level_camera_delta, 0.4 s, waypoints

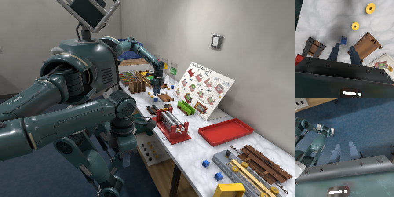R -58 423 361, 1 100 1, 41 1 -91, 27. L 91 526 1062, 0 100 0, 65 0 76, 33. Base. Camera 597, 2 48 88, 100 -4 0

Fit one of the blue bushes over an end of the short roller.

R500500500 L494543497500501500500 B500500500
